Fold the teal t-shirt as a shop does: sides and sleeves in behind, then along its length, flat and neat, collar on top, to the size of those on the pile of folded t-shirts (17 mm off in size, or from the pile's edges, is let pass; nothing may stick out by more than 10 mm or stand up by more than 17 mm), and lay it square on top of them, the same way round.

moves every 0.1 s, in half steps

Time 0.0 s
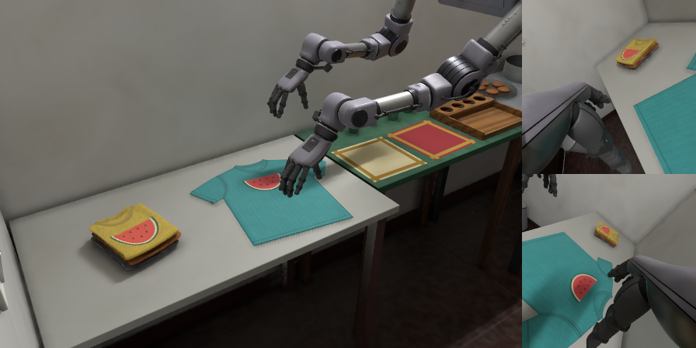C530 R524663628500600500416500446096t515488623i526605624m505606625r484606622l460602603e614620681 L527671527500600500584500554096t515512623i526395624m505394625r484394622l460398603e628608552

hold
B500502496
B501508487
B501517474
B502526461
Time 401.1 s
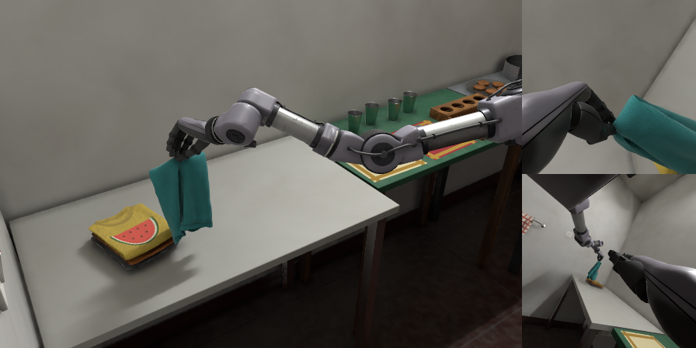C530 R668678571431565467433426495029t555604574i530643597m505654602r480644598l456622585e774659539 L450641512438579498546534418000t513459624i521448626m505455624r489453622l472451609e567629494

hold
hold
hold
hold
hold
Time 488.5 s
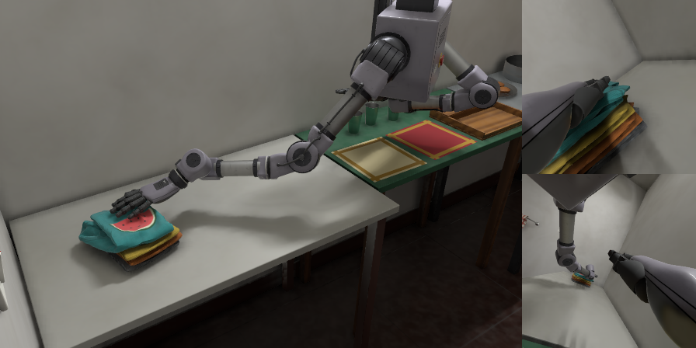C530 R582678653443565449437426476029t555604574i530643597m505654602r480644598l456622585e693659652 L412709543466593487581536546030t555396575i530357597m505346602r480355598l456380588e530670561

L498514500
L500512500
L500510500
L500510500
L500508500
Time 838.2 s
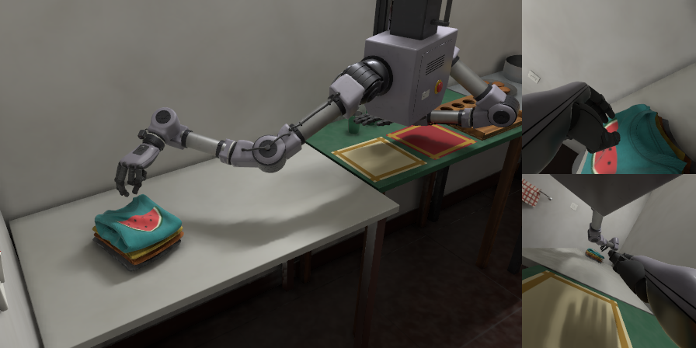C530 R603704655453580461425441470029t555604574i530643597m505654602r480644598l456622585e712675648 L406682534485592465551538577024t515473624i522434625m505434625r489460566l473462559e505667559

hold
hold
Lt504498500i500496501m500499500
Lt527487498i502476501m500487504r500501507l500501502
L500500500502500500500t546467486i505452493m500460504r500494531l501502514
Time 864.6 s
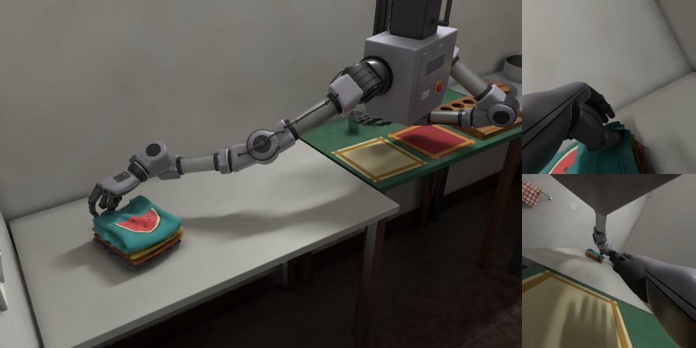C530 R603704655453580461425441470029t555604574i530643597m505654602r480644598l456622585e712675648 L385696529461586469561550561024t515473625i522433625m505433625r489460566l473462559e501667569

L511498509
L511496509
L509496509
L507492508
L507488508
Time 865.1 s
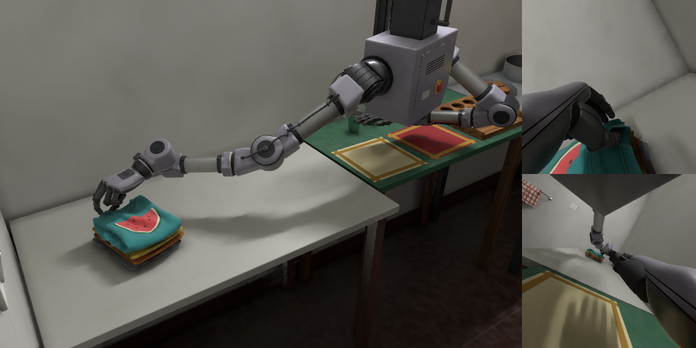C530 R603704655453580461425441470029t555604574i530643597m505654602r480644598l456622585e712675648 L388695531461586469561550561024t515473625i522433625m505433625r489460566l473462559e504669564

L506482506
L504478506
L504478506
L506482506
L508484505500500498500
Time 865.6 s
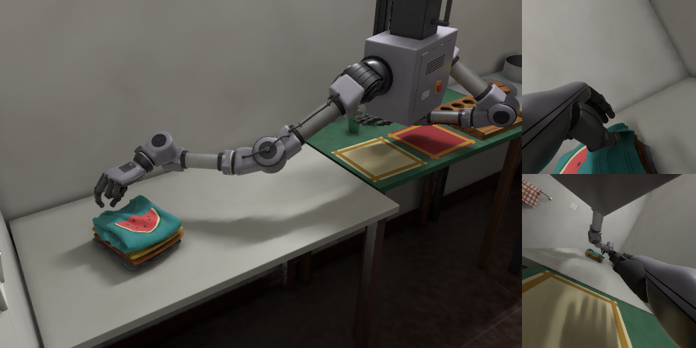C530 R603704655453580461425441470029t555604574i530643597m505654602r480644598l456622585e712675648 L389690533461586469561550561024t515473625i522433625m505433625r489460566l473462559e505669561

L510486505502498496500
L508484503
L508484503502496498500
L510486503502496498500
L512488503502496496500
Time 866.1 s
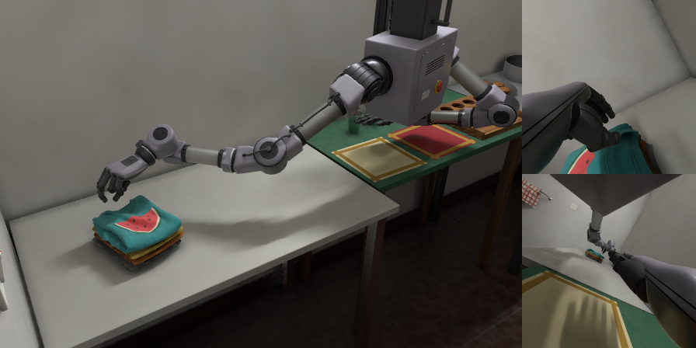C530 R603704655453580461425441470029t555604574i530643597m505654602r480644598l456622585e712675648 L392686534463588469561548563024t515473625i522433625m505433625r489460566l473462559e506668558

L512490501502496496500
L512490501502496498500
L512490501502496498500
L510490501
L510492501502498498500
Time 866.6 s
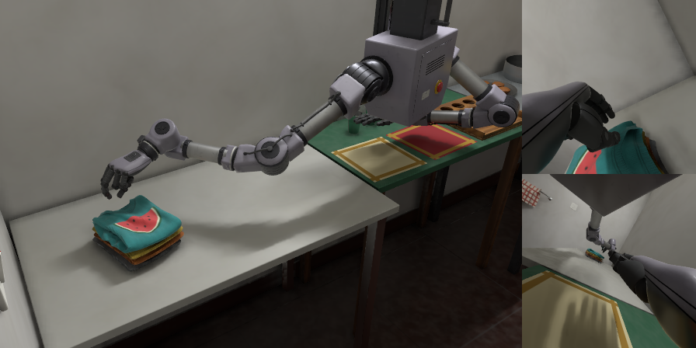C530 R603704655453580461425441470029t555604574i530643597m505654602r480644598l456622585e712675648 L395683534466589469560546566024t515473625i522433625m505433625r489460566l473462559e507667555

L510494501502498498500
L510496499502498498500
L510496499500498498500
hold
hold
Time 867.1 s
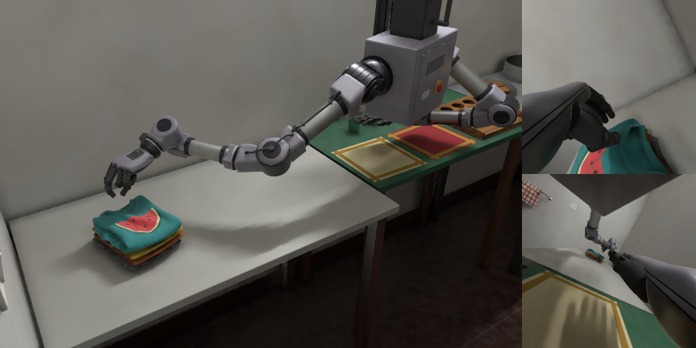C530 R603704655453580461425441470029t555604574i530643597m505654602r480644598l456622585e712675648 L397682534468590469559544567024t515473625i522433625m505433625r489460566l473462559e508666553

L500500500
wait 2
Lt509496500i501491501m500497501
Lt535480494i502474500m500482504r500500513l500501504
Lt549461479i506441486m500450500r499482543l500497522
Lt540446464i507436473m500432487r495434551l494466543
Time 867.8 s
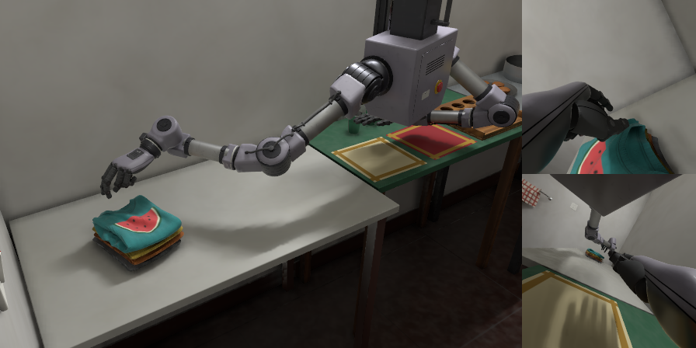C530 R603704655453580461425441470029t555604574i530643597m505654602r480644598l456622585e712675648 L397682534468590469559544567032t550455619i525404625m505412630r489460584l473464566e508666553

Lt506442457i505454473m500441478r492404522l486428531
Lt489459469r492418491l483420501
Lt486480484i501493493
Lm500492492
Lt499499499i500499499m500493494r499493493l499497496
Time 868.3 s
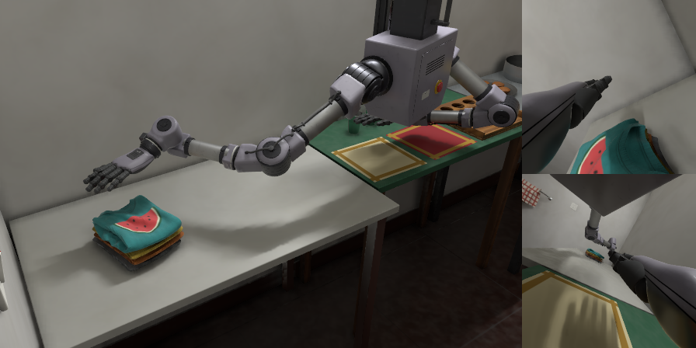C530 R603704655453580461425441470029t555604574i530643597m505654602r480644598l456622585e712675648 L397682534468590469559544567029t558398575i530356597m505352607r480360602l456379587e508666553

L500504502t498499500m500495495l500499498
L502508504502500500500
L502514506m500499498l500499499
L502514504t501500499m500497497
L502516506t498499500
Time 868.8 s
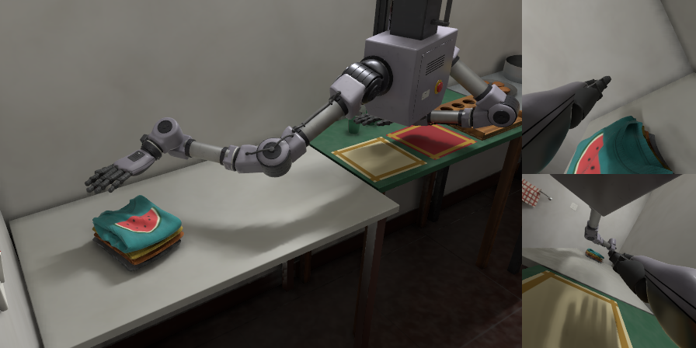C530 R603704655453580461425441470029t555604574i530643597m505654602r480644598l456622585e712675648 L398685535468590470559544567030t557397575i530357597m505348604r480355597l456378585e508667553

L502518506502500498500t499499500m500497497
L500520506m500499498
L500518506
L503520508t501500500m500498498
L503522508502500500500m500499498
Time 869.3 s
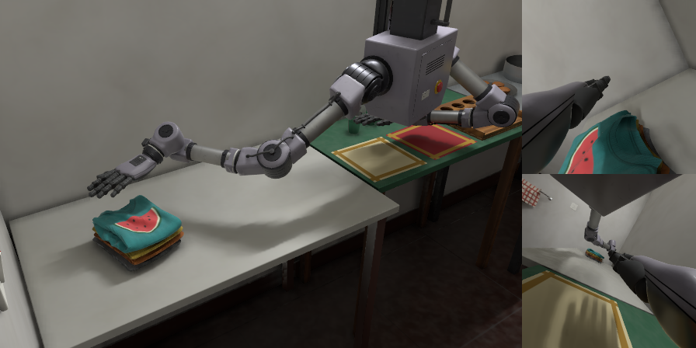C530 R603704655453580461425441470029t555604574i530643597m505654602r480644598l456622585e712675648 L398689537469590471560543568029t556396575i530357597m505348604r480355597l456378585e509669554

L502522506
L500522506502500500500m500498498
L502524506t499500500m500497497
L502524506
L502526504502500498500m500498497
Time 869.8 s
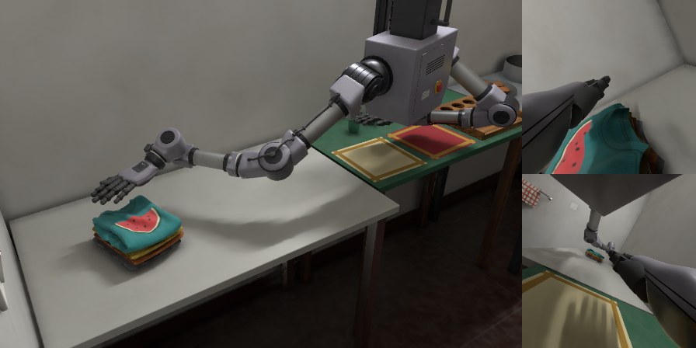C530 R603704655453580461425441470029t555604574i530643597m505654602r480644598l456622585e712675648 L399695538469591472560542568030t556396574i530357597m505346602r480355597l456378585e510672556

L500526504
L500524504502500500500m500501500
L500524504m500501501
L502524502502500500500
L500524502
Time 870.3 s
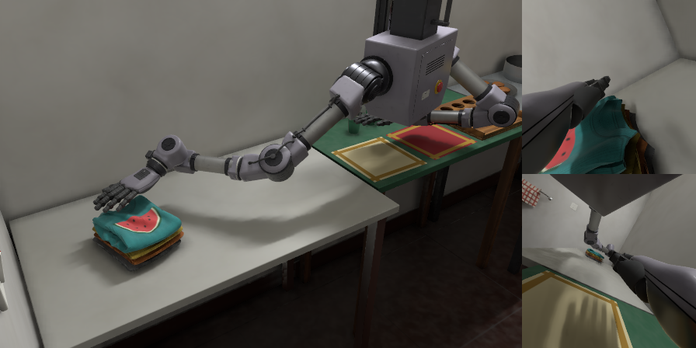C530 R603704655453580461425441470029t555604574i530643597m505654602r480644598l456622585e712675648 L399702539470592473560540569030t556396574i530357597m505346602r480355597l456378585e510674558

L500524500
L500524500
L500522500
L500522500
L500522500
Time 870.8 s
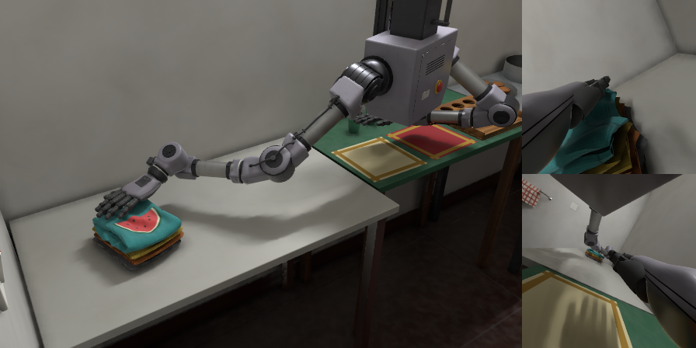C530 R603704655453580461425441470029t555604574i530643597m505654602r480644598l456622585e712675648 L399708539470592474560540569030t556396574i530357597m505346602r480355597l456378585e511676560

L500520500
L500520500
L500518500
L500516500
L500514500
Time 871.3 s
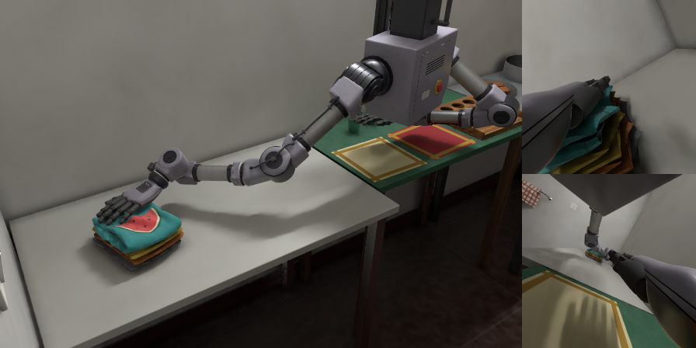C530 R603704655453580461425441470029t555604574i530643597m505654602r480644598l456622585e712675648 L399713539470592474560540569030t556396574i530357597m505346602r480355597l456378585e511678562

L500512500
L500506500502500498500
Lr500501501
hold
Ll500501501
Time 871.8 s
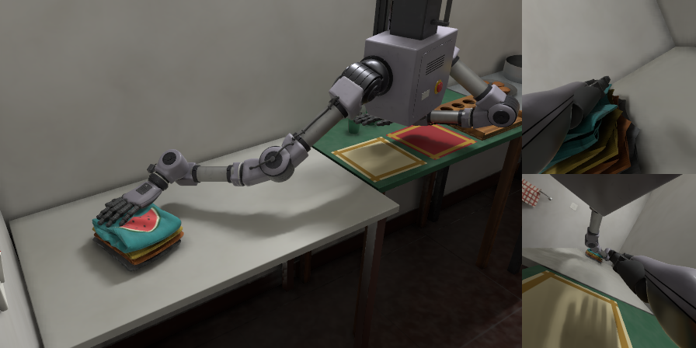C530 R603704655453580461425441470029t555604574i530643597m505654602r480644598l456622585e712675648 L399714539471592474561539569030t556396574i530357597m505346602r480355597l456378585e511678563

Lr500501501
hold
Lr500502502
Lm500501501
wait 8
Ll500501501
hold
hold
hold
L500496502
L502488502m500499500
L502482500
L500478498r500500501
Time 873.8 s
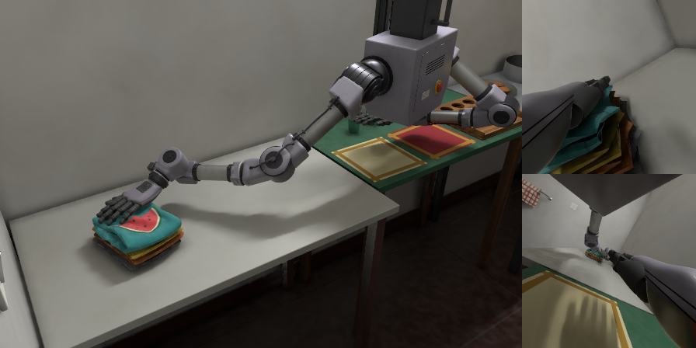C530 R603704655453580461425441470029t555604574i530643597m505654602r480644598l456622585e712675648 L399712540471592474561539569030t556396574i530357597m505346602r480356598l456379586e511677562

L498476498r500499500
L498474500m500500499r500499499l500499499
L500478500
L502482500m500501500
L506490494500498500500r500501500
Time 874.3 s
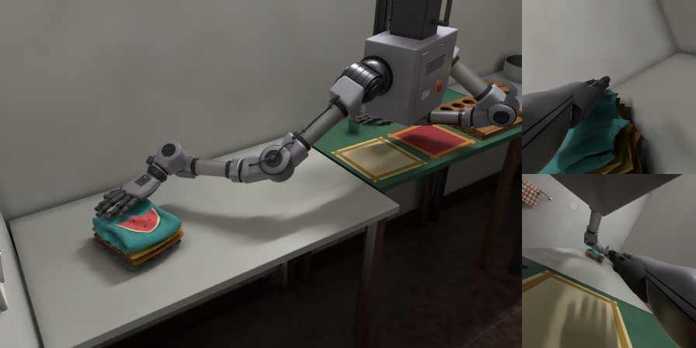C530 R603704655453580461425441470029t555604574i530643597m505654602r480644598l456622585e712675648 L399706539471592474561539569030t556396574i530357597m505347601r480357600l456378585e511675559

L509494487500496500500m500500501r500501500
L513500483500494500500r500501500
L515500483500494500500r500496494
L515500481500494500500
L515500481500492500500m500500499
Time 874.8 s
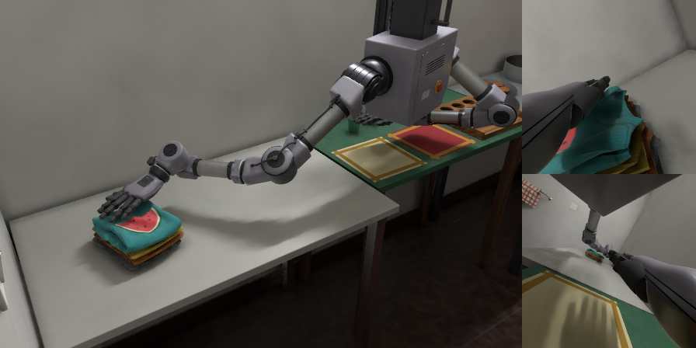C530 R603704655453580461425441470029t555604574i530643597m505654602r480644598l456622585e712675648 L402706535472592473557539572030t556396574i530357597m505346602r480359602l456378585e512674555

L517500479500492500500
L517500479500492500500m500500499
L517500479500490500500
L517500481500490500500
L515500483500490500500
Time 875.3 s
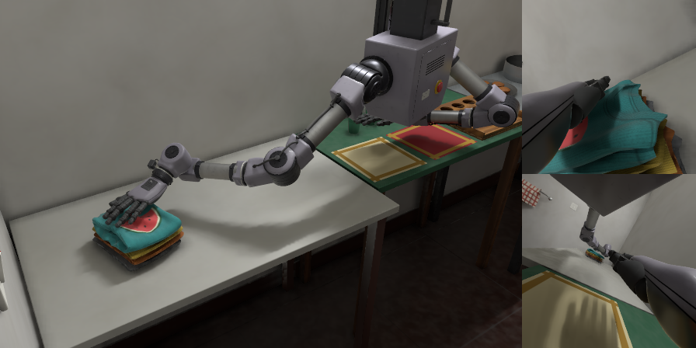C530 R603704655453580461425441470029t555604574i530643597m505654602r480644598l456622585e712675648 L407706530474592471551539577030t556396574i530357597m505347601r480358602l456378585e514673550

L515500481500490500500
L513500483500492500500
L513500485500490500500
L511500487500490498500
L507500489500490498500
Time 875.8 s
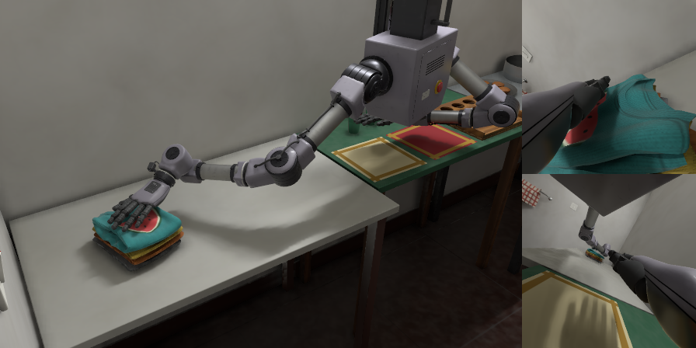C530 R603704655453580461425441470029t555604574i530643597m505654602r480644598l456622585e712675648 L410706526476592468544539581030t556396574i530357597m505347601r480358601l456378585e515671549

L505500492500490500500
L506502494500490500500
L506502496500490500500
L502500498500492500500
L500502498
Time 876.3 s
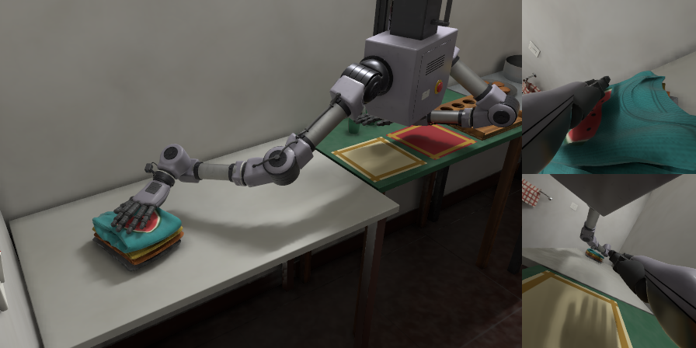C530 R603704655453580461425441470029t555604574i530643597m505654602r480644598l456622585e712675648 L412706524479592467537539584030t556396574i530357597m505347601r480358601l456378585e513672551

L500508500500496500500
L502516500
L502522500
L500526500
L498526500
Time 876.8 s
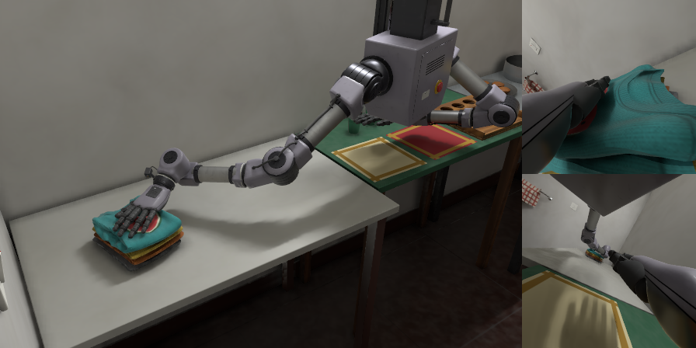C530 R603704655453580461425441470029t555604574i530643597m505654602r480644598l456622585e712675648 L412710524480592466536539585030t556396574i530357597m505347601r480358601l456378585e513675554

L500524500
L500520500
L500514500r500501500
Lr500500499
Lr500500498
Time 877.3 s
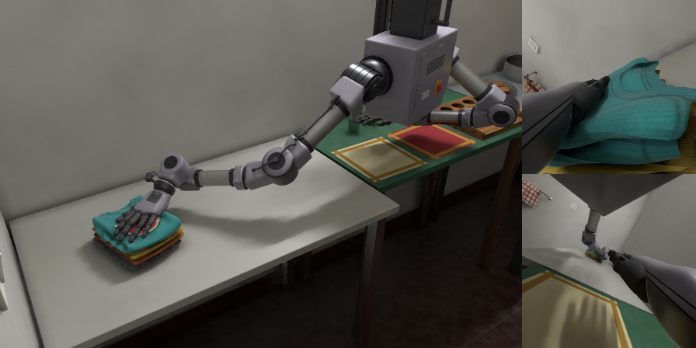C530 R603704655453580461425441470029t555604574i530643597m505654602r480644598l456622585e712675648 L411714524479592465536540584030t556396574i530356597m505347601r480358601l456378585e513676557

Lm500500501r500496494
Lr500499497
Li500501501r500499496
Lr500499495
Lt500499500r500497492
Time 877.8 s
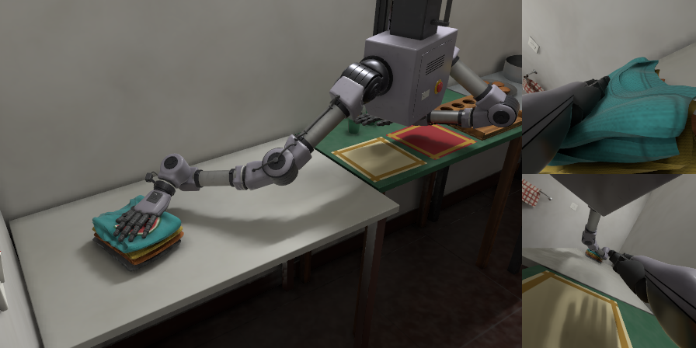C530 R603704655453580461425441470029t555604574i530643597m505654602r480644598l456622585e712675648 L412714524480592466536540585030t556396574i530357597m505346602r480356596l456378585e513677557

hold
Lm500501500r500496496
Lr500501505
Lr500503507
hold
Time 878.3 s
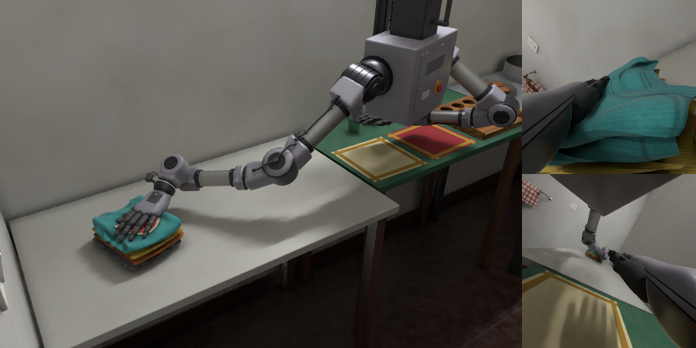C530 R603704655453580461425441470029t555604574i530643597m505654602r480644598l456622585e712675648 L412714524480592466536539585029t556396574i530357597m505347601r480354596l456378585e513676557

Li500501501
hold
Lr500502502
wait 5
L502494500
L502488500
L500480500
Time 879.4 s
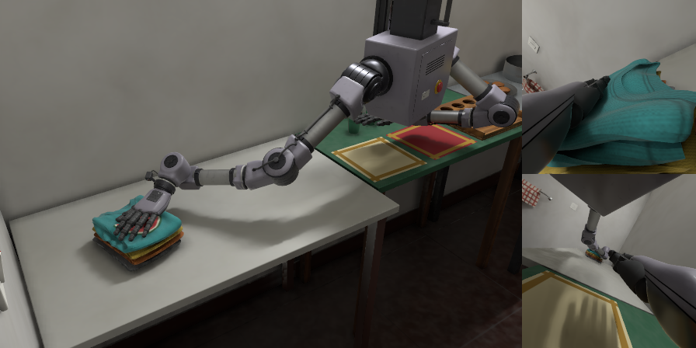C530 R603704655453580461425441470029t555604574i530643597m505654602r480644598l456622585e712675648 L412713524480592466536539585029t556396574i530357597m505347602r480356598l456378585e513676556

L500476500
L500474500r500499500
L500472500i500499499
L500472500
L498472500r500499499
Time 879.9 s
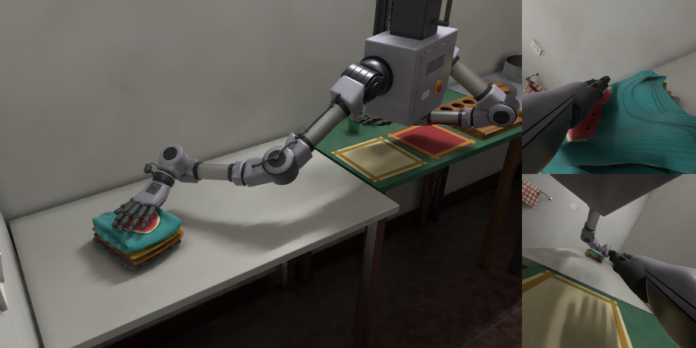C530 R603704655453580461425441470029t555604574i530643597m505654602r480644598l456622585e712675648 L412706524480592466536539585029t556396574i530357597m505347602r480355598l456378585e513673553

L500474498r500498498
L500476500
L500478500
L500480500
L496478498502498502500
